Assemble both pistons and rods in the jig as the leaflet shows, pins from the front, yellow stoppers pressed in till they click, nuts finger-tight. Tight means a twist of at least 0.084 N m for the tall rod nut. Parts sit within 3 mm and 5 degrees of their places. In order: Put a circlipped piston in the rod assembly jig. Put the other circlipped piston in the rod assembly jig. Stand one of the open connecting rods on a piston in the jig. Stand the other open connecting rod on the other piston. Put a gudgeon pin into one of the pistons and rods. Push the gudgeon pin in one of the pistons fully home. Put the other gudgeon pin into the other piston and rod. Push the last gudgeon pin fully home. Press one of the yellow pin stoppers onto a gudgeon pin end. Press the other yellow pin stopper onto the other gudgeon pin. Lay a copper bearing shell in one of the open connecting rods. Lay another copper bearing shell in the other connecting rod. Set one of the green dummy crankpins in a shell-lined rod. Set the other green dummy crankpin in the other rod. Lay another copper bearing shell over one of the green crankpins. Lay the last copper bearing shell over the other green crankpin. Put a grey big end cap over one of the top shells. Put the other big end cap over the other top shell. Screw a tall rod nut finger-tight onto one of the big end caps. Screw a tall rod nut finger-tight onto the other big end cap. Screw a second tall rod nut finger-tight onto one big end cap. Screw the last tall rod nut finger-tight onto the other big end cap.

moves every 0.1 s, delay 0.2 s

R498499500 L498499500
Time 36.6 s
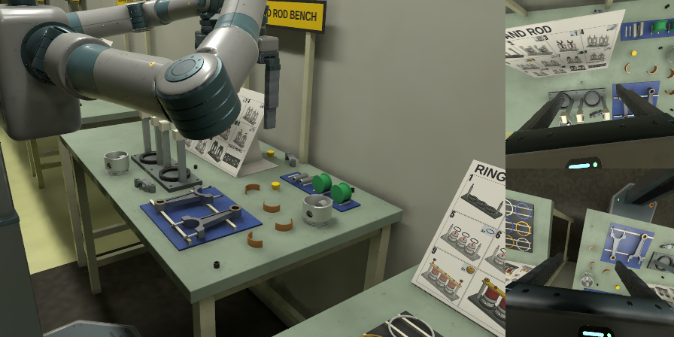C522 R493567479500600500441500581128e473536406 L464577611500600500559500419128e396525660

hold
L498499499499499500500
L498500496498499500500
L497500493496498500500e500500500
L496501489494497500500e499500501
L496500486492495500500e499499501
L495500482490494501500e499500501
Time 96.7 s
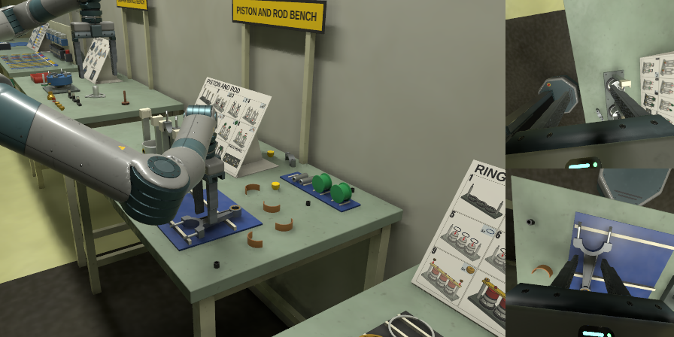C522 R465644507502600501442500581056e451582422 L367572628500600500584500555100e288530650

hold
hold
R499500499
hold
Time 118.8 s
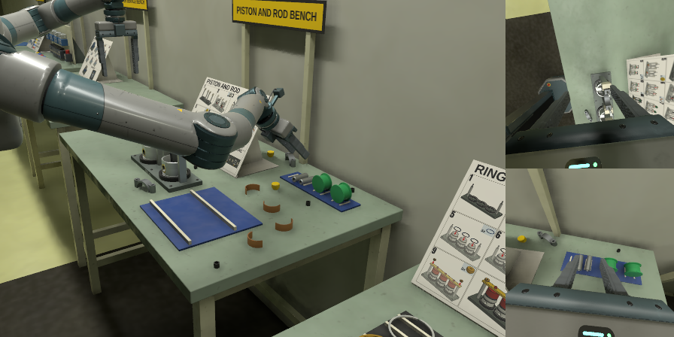C522 R536622576558571541558500418050e471574467 L383572638500600500584500555100e304530659

R500505498
R500512498
R501520497
R501523497
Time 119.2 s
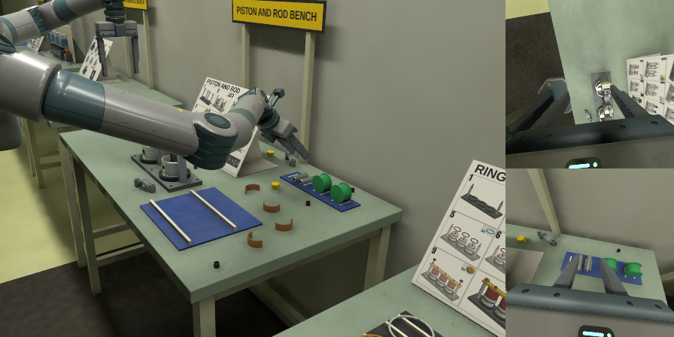C522 R536624576558571541558500418050e471574467 L383572638500600500584500555100e305530659

R501522497
R500518497
R500511498
hold
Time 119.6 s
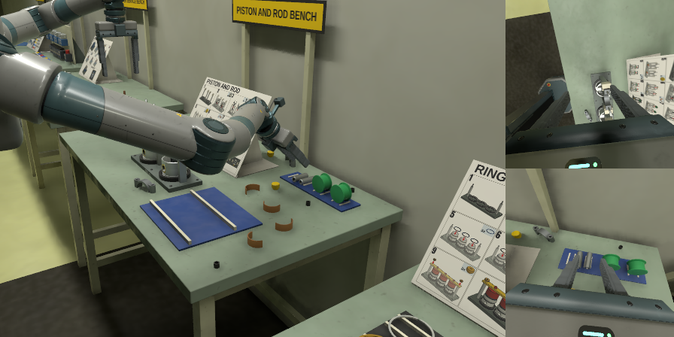C522 R536630576558571541558500418050e470577467 L383572638500600500584500555100e305530659

hold
hold
hold
hold
hold
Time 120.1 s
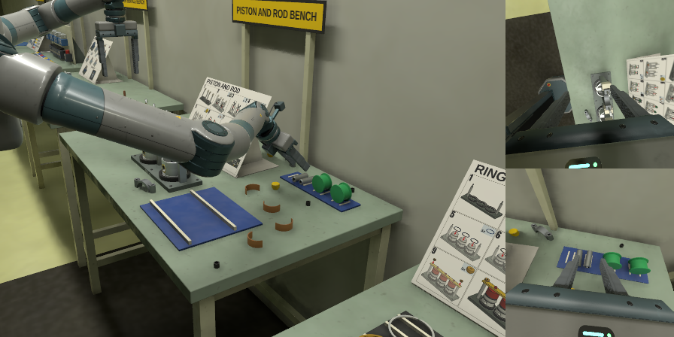C522 R536632576558571541558500418050e469578467 L383572638500600500584500555100e305530659

R495493498501503503525
R491488498502507507500
R487481497504511511500
R484478497504515515500
R481475496505520519500
R479473497505525523500
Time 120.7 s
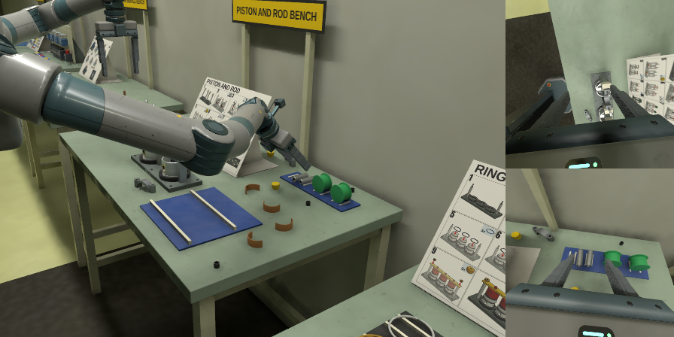C522 R534629575555574538552506414075e470577468 L383572638500600500584500555100e305530659

R478474496505528524500
R478474496504529523500
R479475496503527521500
R481476495502525518500
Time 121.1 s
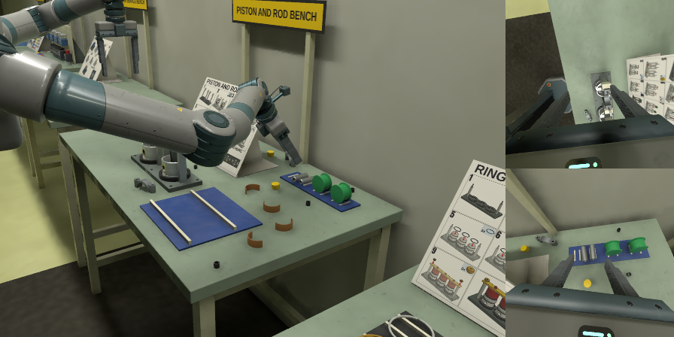C522 R528621574546584530525520405075e470572475 L383572638500600500584500555100e305530659

R482477496501522515500
R484479496500519513500
R485481497500515510500
R488483497500511507500
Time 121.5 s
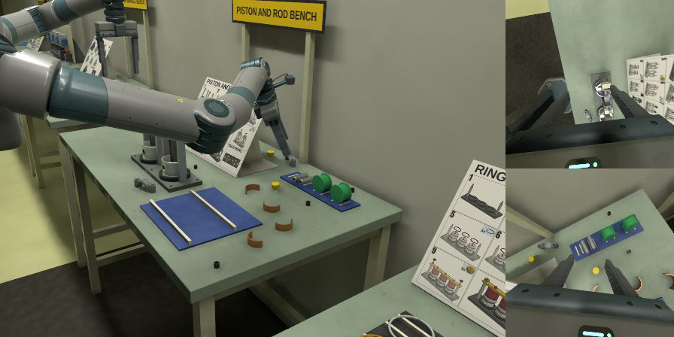C522 R523614573536591521496524403075e470568481 L383572638500600500584500555100e305530659

R492489497500507505500
hold
hold
hold
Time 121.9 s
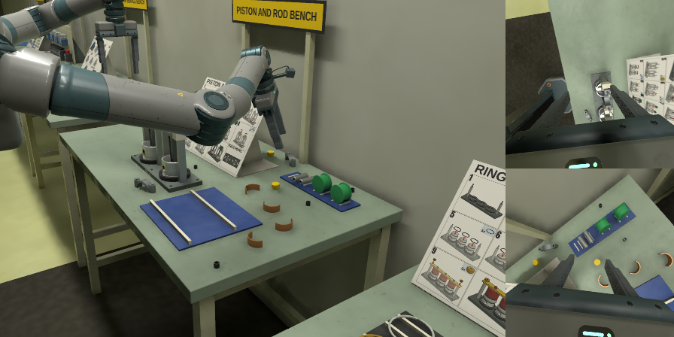C522 R519610573531594517483523404075e470566483 L383572638500600500584500555100e305530659

hold
B502499500
B510496500
B521491500
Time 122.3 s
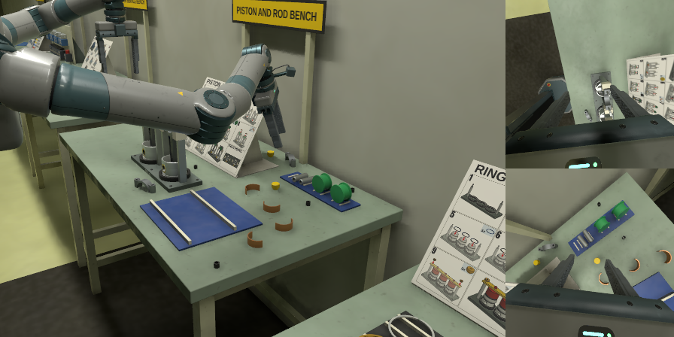C522 R519610573530594516481522404075e470565484 L383572638500600500584500555100e305530659

B531487500
R504503499 B539484500
B545481500
B548480500
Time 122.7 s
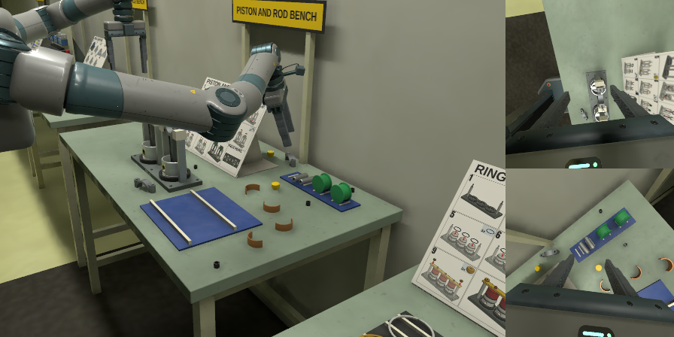C522 R531610575530594516481522404075e482565486 L395572640500600500584500555100e318530661

B547480500
B544482499
B539484499
B531487500
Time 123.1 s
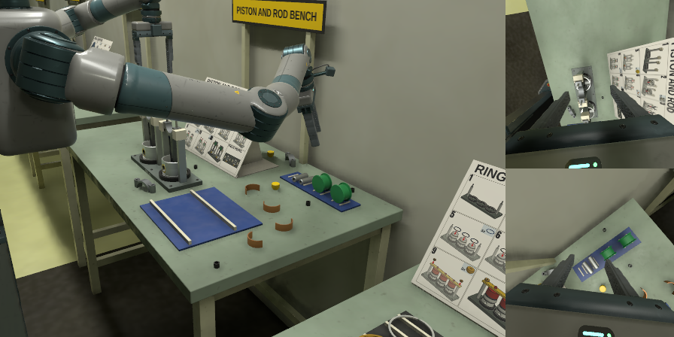C522 R553610578530594516481522404075e503565489 L417572644500600500584500555100e338530665

B521491500
B511496500
hold
hold
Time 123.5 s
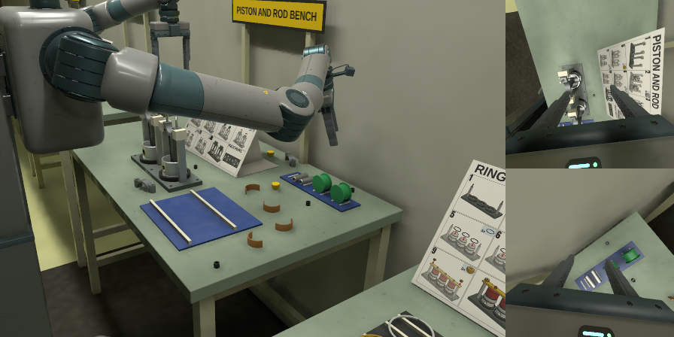C522 R563610579530594516481522404075e513565490 L427572645500600500584501555100e347530666

hold
hold
hold
hold
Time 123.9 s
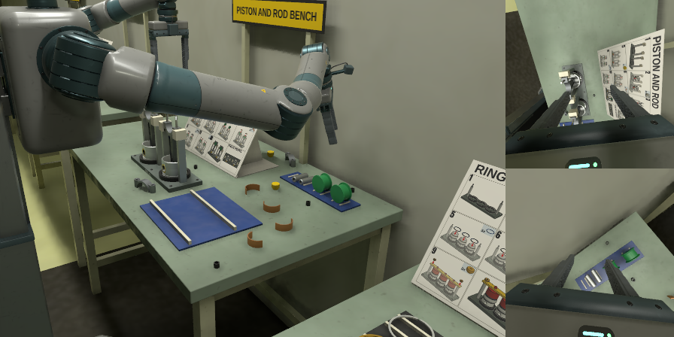C522 R562609580530594516481522404075e513565491 L426572645500600500584500555100e348530666

hold
hold
hold
hold
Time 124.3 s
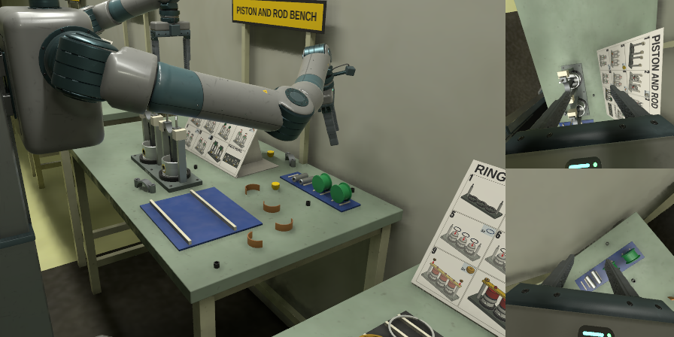C522 R563609580530594516481522404075e513565491 L427572645500600500584500555100e348530666

hold
R495503498502504503500
R489507499503508506500
R483511499505514511500
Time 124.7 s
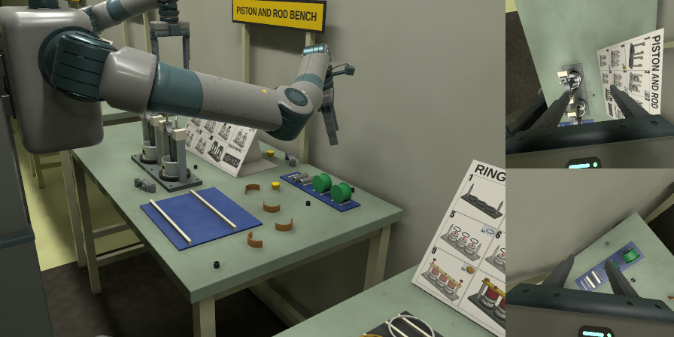C522 R563610580530594516481522404075e513565491 L427572645500600500584500555100e348530666

R479514499506518515500
R476517498507524520500
R474518499507529523500
R474520499506532526500
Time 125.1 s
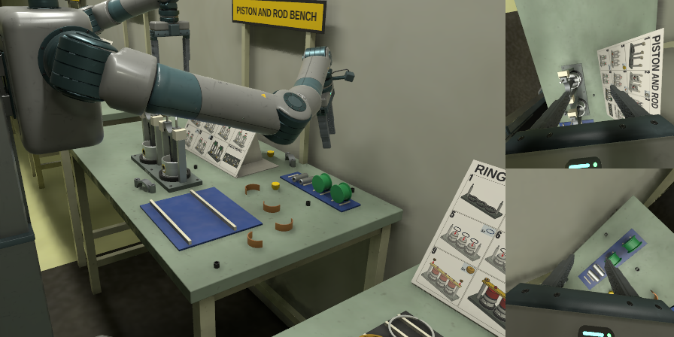C522 R557614580520597517462524411075e512569491 L427572645500600500584500555100e348530666

R474520499505532526500
R476520499503530525500
R478521498501526522500
R482524499500521517500
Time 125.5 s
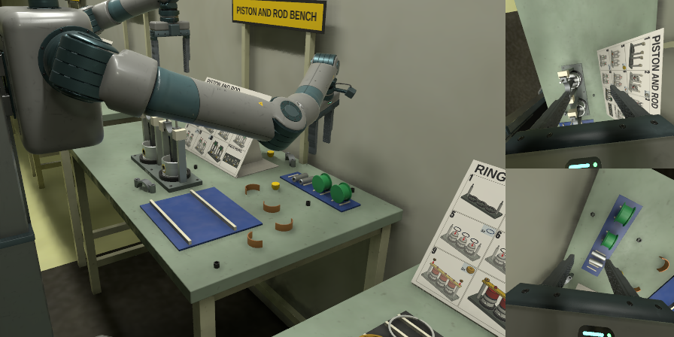C522 R550619580502598519433515428075e510573493 L427572645500600500584500555100e348530666

R485526499500514512500
R490526498500509507500
R494522499
R497515499
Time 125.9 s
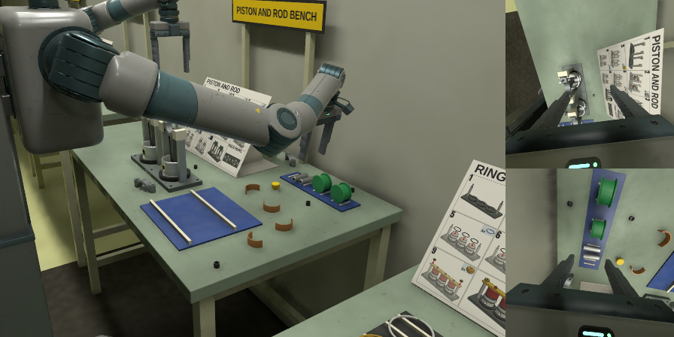C522 R545628580488597520417501445075e507578495 L427572645500600500584500555100e348530666

hold
hold
hold
hold
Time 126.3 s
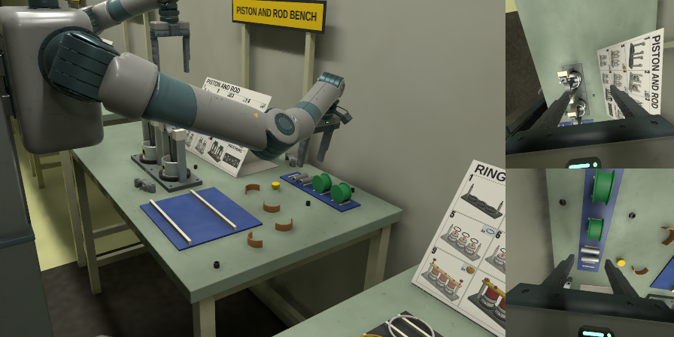C522 R544632580487597521416500446075e506580495 L427572645500600500584500555100e348530666

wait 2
R499506499
R499514499
R499524500
R499531500
R498533501
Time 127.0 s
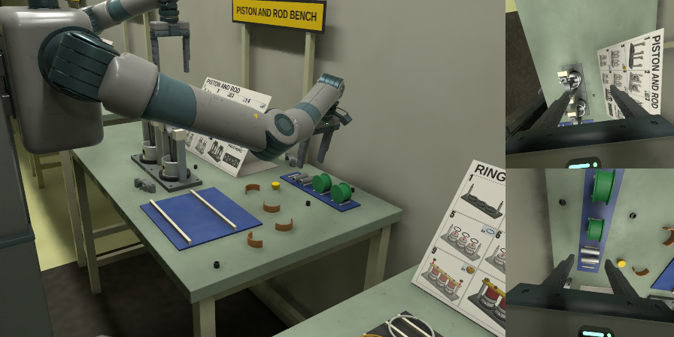C522 R544634580487597521416500446075e505581496 L427572645500600500584500555100e348530666

R498532500
R498525500
R499519499
R499511499
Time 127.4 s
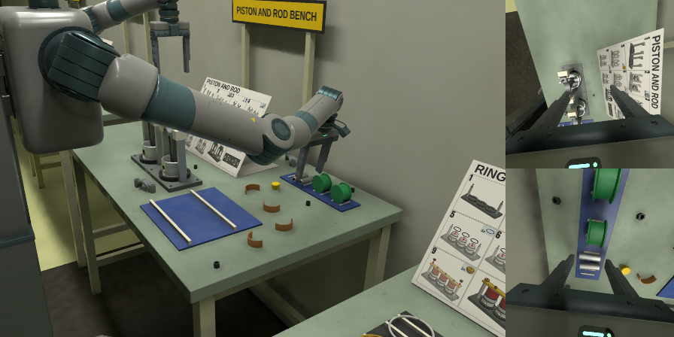C522 R544643580487597520416500446075e503584497 L427572645500600500584500555100e348530666

R499506499
hold
hold
hold
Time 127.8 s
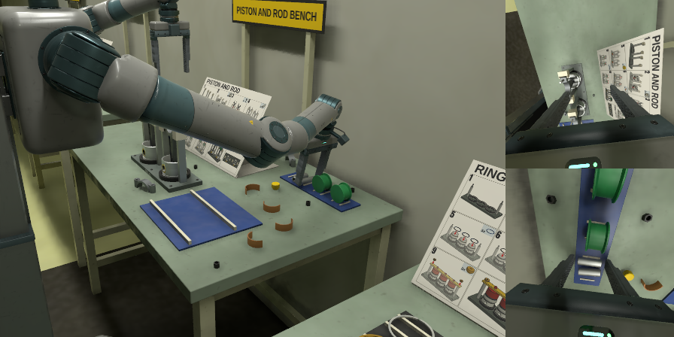C522 R543648581487597521416500446075e502585497 L427572645500600500584500555100e348530666

hold
R499499498500500500460
R499499498500500500460
R499499498500500500460
R500499499500500500490
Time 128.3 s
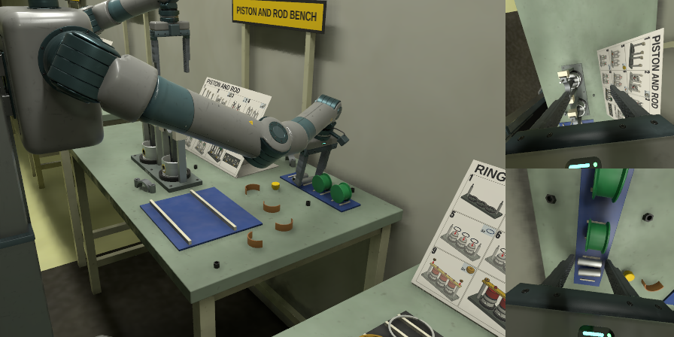C522 R543648581487597521416500446064e502585497 L427572645500600500584500555100e348530666

R500499499500500500490
R499499499500500500490
hold
hold
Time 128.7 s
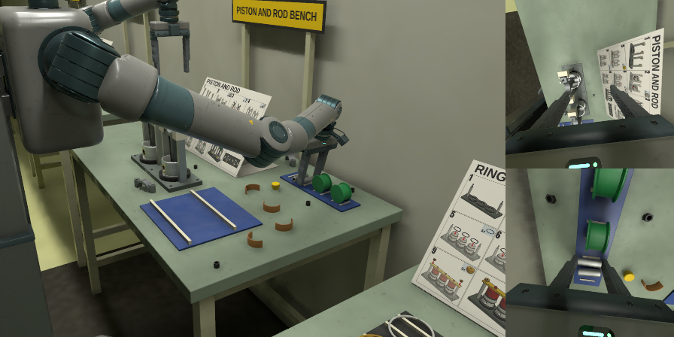C522 R543648581487597520416500446057e502585497 L427572645500600500584500555100e348530666

R499499498
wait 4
R499490498
R497480498
R490467497
R478461494
R460463490
